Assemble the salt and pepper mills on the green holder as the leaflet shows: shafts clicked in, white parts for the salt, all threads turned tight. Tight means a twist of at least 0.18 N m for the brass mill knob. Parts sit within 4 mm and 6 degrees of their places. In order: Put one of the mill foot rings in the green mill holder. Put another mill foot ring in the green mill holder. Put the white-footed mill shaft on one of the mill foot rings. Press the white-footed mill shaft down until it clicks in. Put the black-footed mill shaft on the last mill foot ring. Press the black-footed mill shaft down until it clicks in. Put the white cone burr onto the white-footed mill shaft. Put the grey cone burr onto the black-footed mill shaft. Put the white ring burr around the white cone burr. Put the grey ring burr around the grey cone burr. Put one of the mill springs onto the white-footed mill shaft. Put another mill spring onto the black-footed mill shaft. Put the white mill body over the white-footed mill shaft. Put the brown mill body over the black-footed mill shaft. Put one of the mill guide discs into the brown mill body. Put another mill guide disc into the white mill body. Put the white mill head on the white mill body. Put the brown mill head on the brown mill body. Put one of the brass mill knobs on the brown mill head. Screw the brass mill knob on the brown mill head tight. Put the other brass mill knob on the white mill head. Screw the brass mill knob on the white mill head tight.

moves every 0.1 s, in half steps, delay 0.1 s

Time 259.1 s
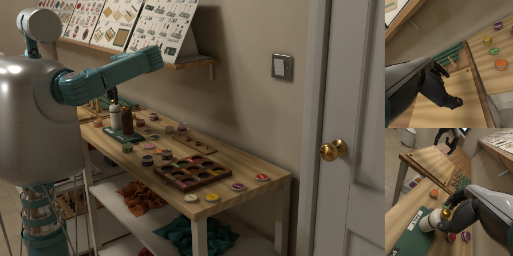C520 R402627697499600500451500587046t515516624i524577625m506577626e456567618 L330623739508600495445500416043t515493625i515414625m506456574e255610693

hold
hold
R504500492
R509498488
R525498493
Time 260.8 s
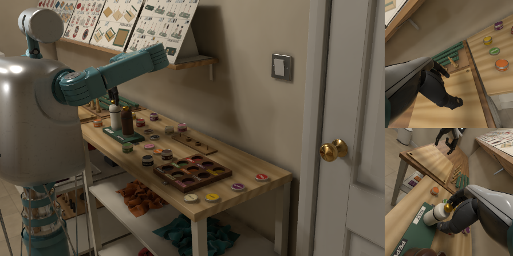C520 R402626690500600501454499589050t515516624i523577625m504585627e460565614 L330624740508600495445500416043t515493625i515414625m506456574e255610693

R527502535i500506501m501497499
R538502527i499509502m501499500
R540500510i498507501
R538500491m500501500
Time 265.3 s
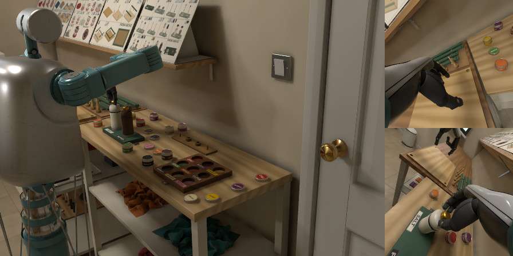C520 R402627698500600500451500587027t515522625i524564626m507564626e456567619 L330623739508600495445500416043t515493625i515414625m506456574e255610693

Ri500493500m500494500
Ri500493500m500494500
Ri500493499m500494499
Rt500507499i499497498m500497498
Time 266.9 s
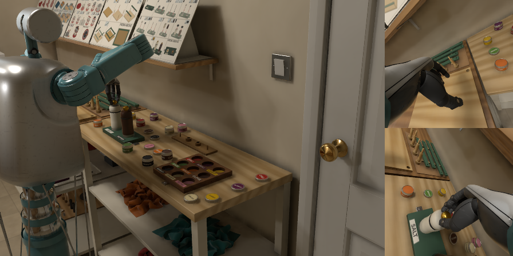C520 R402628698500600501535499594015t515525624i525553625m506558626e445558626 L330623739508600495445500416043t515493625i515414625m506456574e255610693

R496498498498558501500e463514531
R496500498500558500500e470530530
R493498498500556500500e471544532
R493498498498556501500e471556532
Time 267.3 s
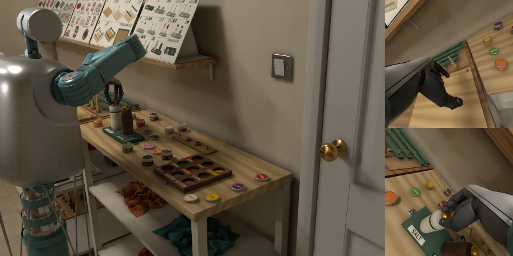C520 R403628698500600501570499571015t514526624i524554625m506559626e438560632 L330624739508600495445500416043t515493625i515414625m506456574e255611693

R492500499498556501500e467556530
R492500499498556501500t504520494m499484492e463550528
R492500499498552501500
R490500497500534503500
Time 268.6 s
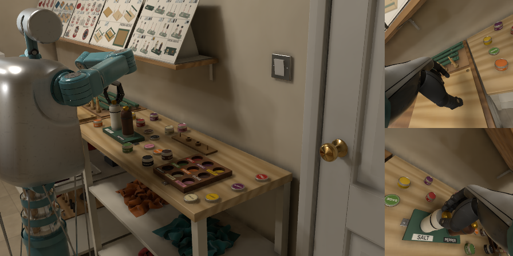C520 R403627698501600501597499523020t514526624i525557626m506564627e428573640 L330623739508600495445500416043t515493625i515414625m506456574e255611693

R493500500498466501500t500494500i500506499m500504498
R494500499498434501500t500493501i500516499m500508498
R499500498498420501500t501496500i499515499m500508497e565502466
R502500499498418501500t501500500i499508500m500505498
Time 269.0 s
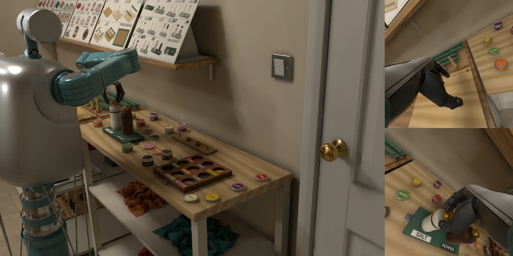C520 R402627698500600500586499552034t514520624i525568625m506570626e433572638 L330623739509600495445500416043t515493625i515414625m506456574e255611693

R500502500498418501500t501503500m500501500
R500500500500416500500i500499501m500498501
R500500500500416500500
R502500499498418501500i500499500
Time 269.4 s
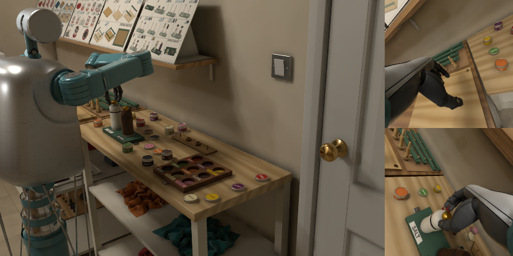C520 R402627698501600500541500591036t515522624i524572625m506572625e446573629 L330623739509600495445500416043t515493625i515414625m506456574e255611693

R502500499498418501500
R500500500501422502500
R501500502501450502500e517506482
R501500502
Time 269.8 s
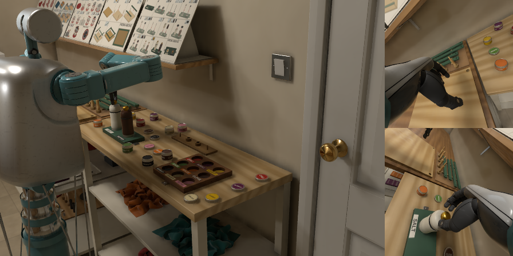C520 R402627698500600500486500599034t515522624i524571625m506572625e455576621 L330623739509600495445500416043t515493625i515414625m506456574e255611693

hold
R500500500
Rt499501500
Rt499499500i500496500m500495500
R502502499
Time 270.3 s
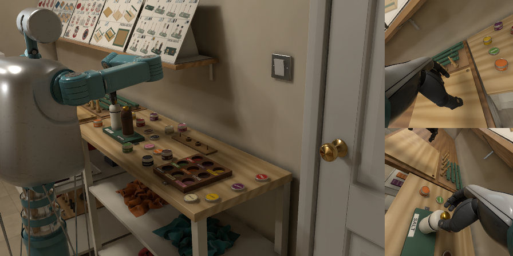C520 R402627698500600500482500598034t515522624i524571625m506571625e456576620 L330623739508600495445500416043t515493625i515414625m506456574e255610693

R502504499t500499500i500496500m500495500
Ri500495500m500495500
Rm500495500
Ri500495500m500495500
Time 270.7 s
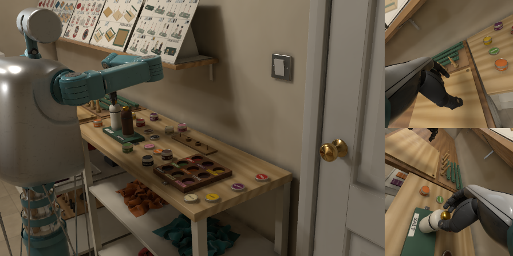C520 R402627698500600500483500598029t515521624i524565625m506565625e456576620 L330623739508600495445500416043t515493625i515414625m506456574e255610693

Ri500495500m500495500
Ri500495500m500495500
Ri500495500m500495500
R500504500i500495500m501500500
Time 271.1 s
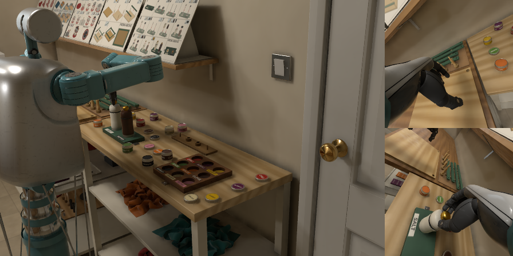C520 R402627698500600500483500598023t515521624i524559625m506559626e456576620 L330623739508600495445500416043t515493625i515414625m506456574e255610693

R500504500500508500500i500495500m500501499
R499504498500524500500i500495500
R499500498500534500500t500506499i499498499m500496499
R500500500500538500500t501514498i498495498m500492498
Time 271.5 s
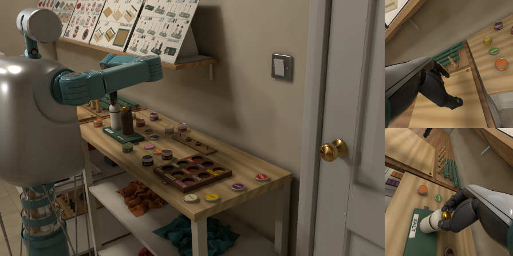C520 R402628698500600500494500600021t515521624i524555626m506560625e456576621 L330623739508600495445500416043t515493625i515414625m506456574e255610693

R502500499500540500500t502522495i498492496m499488496
R502500499499540498500t502522494i498490495m499487494
R502500499499540498500e479486518
R502500499500540500500m499486493
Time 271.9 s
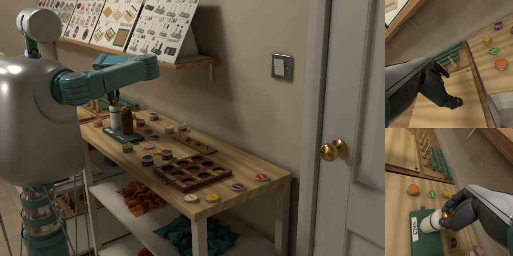C520 R402628698500600500522500598015t516526624i524554625m506559626e452576624 L330623739508600495445500416043t515493625i515414625m506456574e255610693

R502500499502538499500
R499500498500538500500
R499500498500538500500
R499500498500536500500
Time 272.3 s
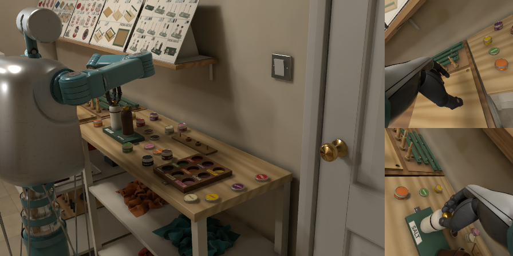C520 R402628698500600500549500587014t516527624i524554624m506559626e447574628 L330624739508600495445500416043t515493625i515414625m506456574e255610693

R498500497499530498500
R498500497498524501500
R498500497498518501500
hold
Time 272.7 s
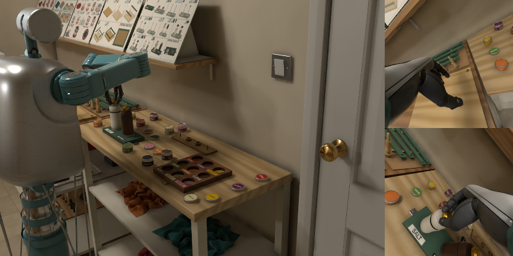C520 R402628698500600500566500575014t516527624i524554624m506560626e443575632 L330624739508600495445500416043t515493625i515414625m506456574e255610693

hold
R498498497t500514496i498494498m500489495
Rt500505499i499498499m500496498
Rt500499500i500501500m500501500
Rt500499500
R496496498t500498500i500501500m500501500
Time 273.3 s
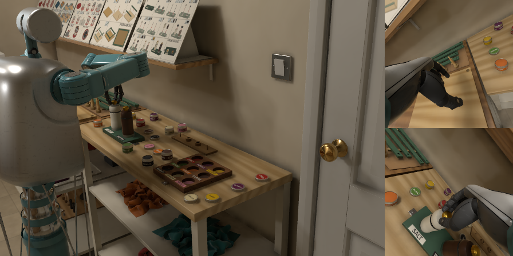C520 R402628698500600500567500574018t516526624i524556625m506562626e442575633 L330623739508600495445500416043t515493625i515414625m506456574e255610693

R497494500500494500500t500497500m500501500
R497494500500464500500t500494500i500506499m500506499e524492482
R500498500500434500500t500494500i501515499m500510498
R502500499500418500500t500497500i500514500m500509498
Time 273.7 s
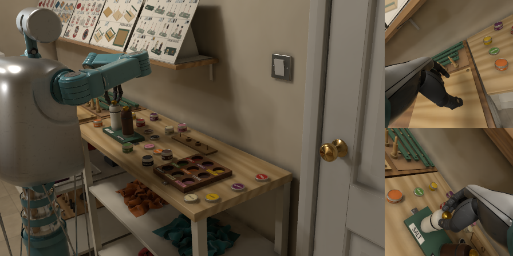C520 R402627698500600500554500584026t516522624i524560625m506566626e444574631 L330623739509600495445500416043t515493625i515414625m506456574e255610693

R502500499498414501500t499501501i500508501m500504500e552506453
R500500500498414501500
R500500500501414502500m501498500
R500500500501414502500t500501500
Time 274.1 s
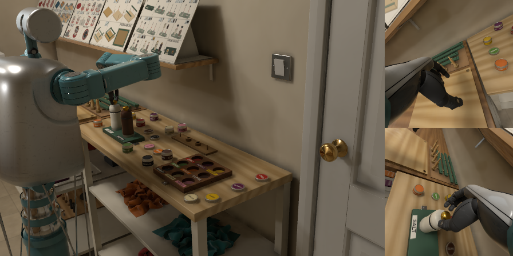C520 R402627698500600499495501600035t515522625i524571625m506573625e454575622 L330623739509600495445500416043t515493625i515414625m506456574e255610693

R501500502500420500500
R501500502500450500500
R500500500501480502500
R500500500
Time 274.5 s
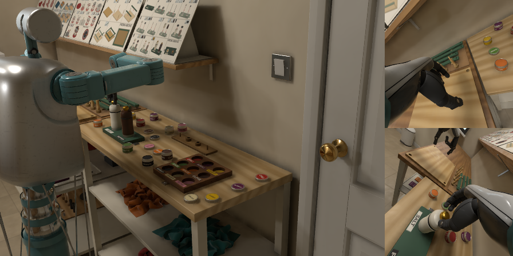C520 R402627698500600500452500588034t515522625i524571625m507571625e457579619 L330623739508600495445500416043t515493625i515414625m506456574e255610693

hold
hold
R500502500i500495500m500496501
R500504500499500498500
Ri500495500m500495500
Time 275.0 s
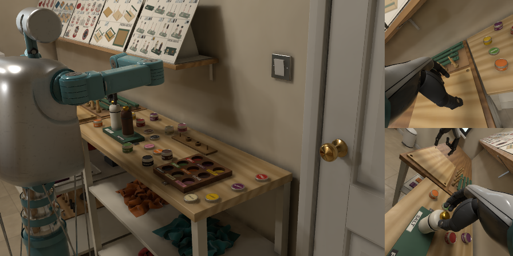C520 R402627698499600500451500587032t515522625i524569626m507569626e457579619 L330623739508600495445500416043t515493625i515414625m506456574e255610693

Ri500495500m500494500
Ri500495500m500494500
Ri500494500m500494500
Ri500494500m500494500
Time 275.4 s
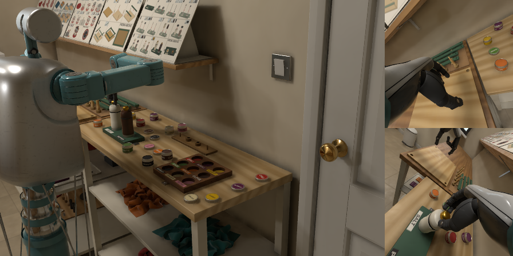C520 R402627698500600500451500587026t515522625i524562626m507563626e457579619 L330623739508600495445500416043t515493625i515414625m506456574e255610693

Ri500494500m500494500
Ri500494500m500494500
R500500500500504500500i500494500m500499499
R500500500500522500500t500507499i499497499m499496498
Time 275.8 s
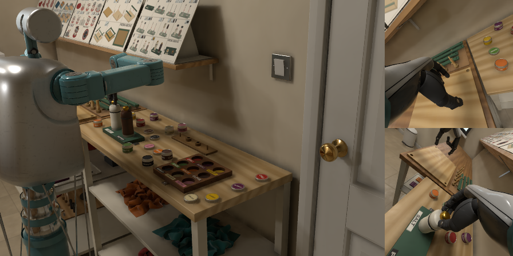C520 R402627698500600500451500587021t515521625i524556626m507557627e457579619 L330623739508600495445500416043t515493625i515414625m506456574e255610693

R500502500500544500500t501517496i498495497m499493496
R500500500502554499500t502521495i498493496m499490495e493478508
R500500500502556499500t502519496i498493497
R500500500500556500500m499489496
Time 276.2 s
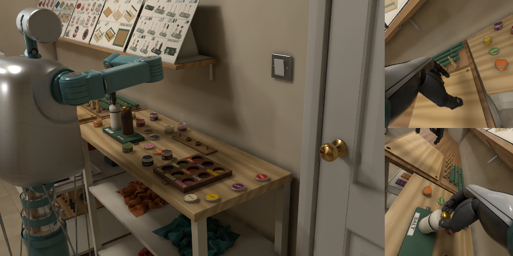C520 R402627698501600500480500598017t515524624i524555625m507558626e457577620 L330624739508600495445500416043t515493625i515414625m506456574e255610693

R500498500500558500500i498492498
R500500500500558500500t503520495i498491497m499488495e474486525
R499500498500556500500t503522494i498489496m499486494
R499500498500556500500t503525492i498489495m499485492
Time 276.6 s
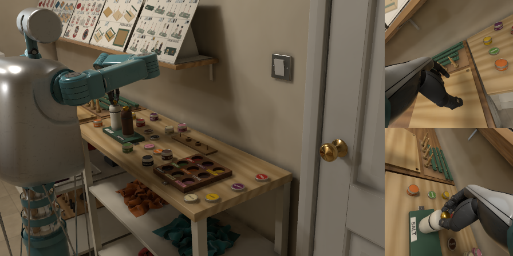C520 R402627698501600500521500598017t514524624i524555626m506558626e452574624 L330623739508600495445500416043t515493625i515414625m506456574e255610693

R497500500498556501500
R496500498498556501500
R496500498500558500500e459494531
R496500498500558500500
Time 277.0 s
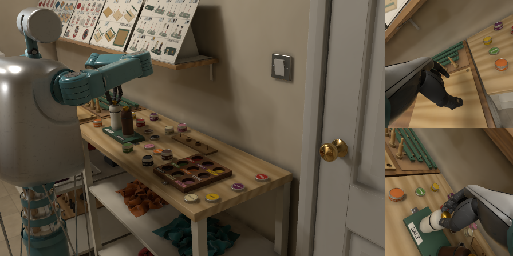C520 R403627698500600500558500581015t514526624i525554625m506558626e446574630 L330623739508600495445500416043t515493625i515414625m506456574e255610693

R494500499498556501500
R494500499498556501500t504523493
R494500499498556501500
R492500499498556501500e452504523
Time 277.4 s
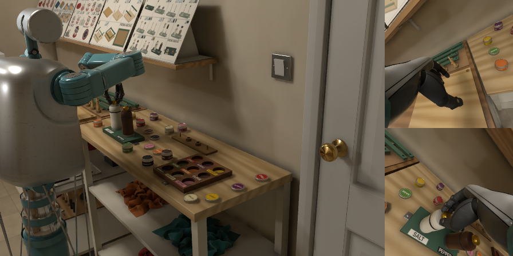C520 R403627698501600500586499551015t514526624i525554625m506559627e437574636 L330623739508600495445500416043t515493625i515414625m506456574e255611693

R492500499501552502500
R492500499501532502500
R490500500498512501500t504522493m499482491
hold
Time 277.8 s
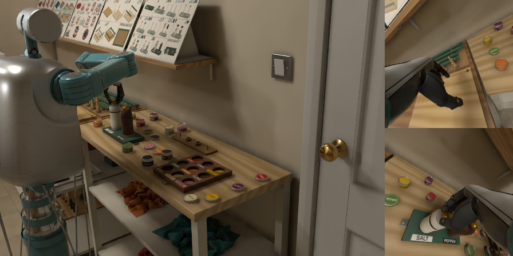C520 R403627698501600501597499523015t514527624i525554625m506559627e429575640 L330623739508600495445500416043t515493625i515414625m506456574e255610693

hold
hold
R493498500t501510498i498495498m503490496
Rt499500500i500499500m501500500
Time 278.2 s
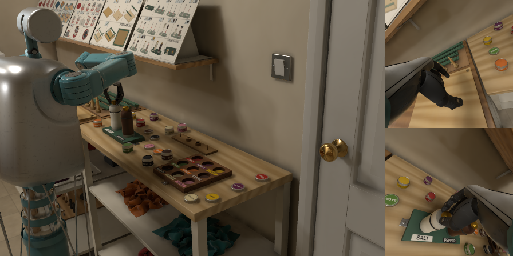C520 R403627698501600500597499523013t516528624i525554625m502559627e428575640 L330623739508600495445500416043t515493625i515414625m506456574e255610693

Rt499499500i500501500m500501500
Rt500498500i500501500m499501500
Rt500497500i500501499m499501499
R496498501500494503500t500497500i500502499m500501499
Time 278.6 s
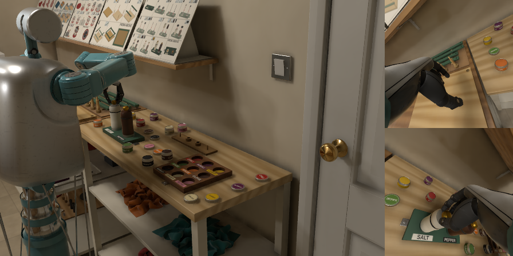C520 R403627698501600500597499523019t516526624i525557626m502563628e428575640 L330623739508600495445500416043t515493625i515414625m506456574e255610693

R496498501500466503500t500493500i500512499m501509498
R497500500498436501500i500517499m502510497
R500502497498422501500t500497500i499512500m504509497
R502502499498418501500t500501501i499504501m504502500e565488461
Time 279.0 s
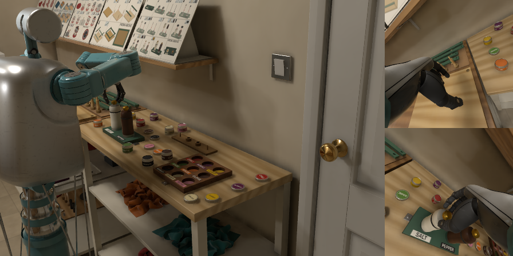C520 R402627698500600500586500551036t516520624i525570624m503572625e433574638 L330623739509600495445500416043t515493625i515414625m506456574e255610693

R500500500500418500500t500502500
R500498500500418500500m501497501
R500500500500418503500
R500500500500418503500e551504454
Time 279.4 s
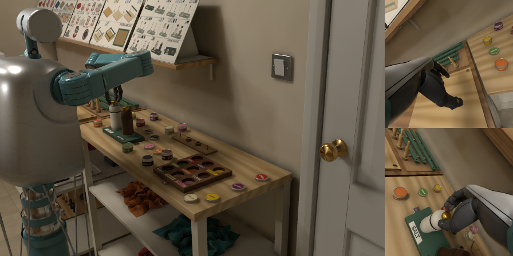C520 R402627698500600500542500591035t516522624i524571626m506572625e446573629 L330623739509600495445500416043t515493625i515414625m506456574e255611693

R500500500500420500500
R500500500500424500500
R501500502501452502500
R503500500501482502500
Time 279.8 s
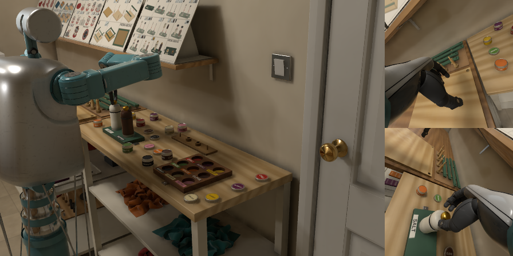C520 R402627698500600500488500599034t516522624i524571626m506571625e455575621 L330623739509600495445500416043t515493625i515414625m506456574e255610693

hold
hold
hold
R500502500t499504500i499494500m500495500
R500504500
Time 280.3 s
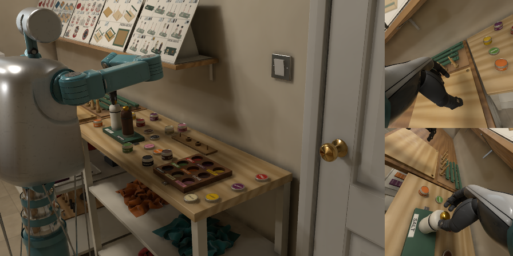C520 R402627698500600500484500599034t516522624i524571626m506571625e456575620 L330623739508600495445500416043t515493625i515414625m506456574e255610693

Rt499500500i500494500m500495500
Rt500498500i500494500m500495500
Ri500494500m500495500
Ri500494500m500495500
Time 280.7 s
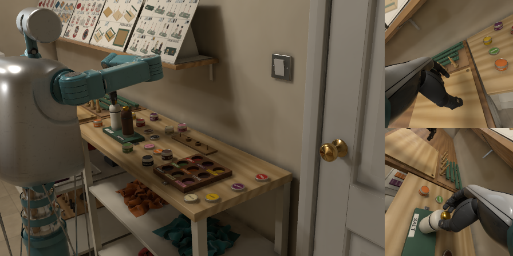C520 R402627698500600500484500599027t515522624i524563626m506564625e456576620 L330623739508600495445500416043t515493625i515414625m506456574e255610693

Ri500494500m500495500
Ri500494500m500495500
R500502500i500494500m500495500
R500504500499502498500t500502500i500495499m500499499
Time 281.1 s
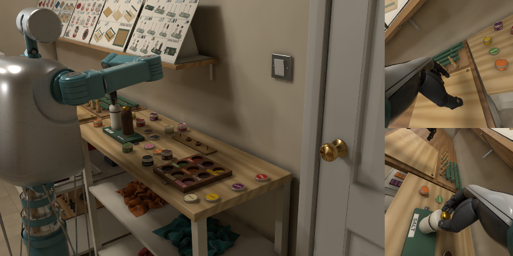C520 R402627698500600500485500599021t515521624i524556626m506559626e456576620 L330623739508600495445500416043t515493625i515414625m506456574e255610693

R499504498499518498500t501510499i499496498m500496498
R499502498500536500500t502519496i498493496m500492496
R500502500500544500500t503525493i497490495m499489494
R500502500500546500500m499488494
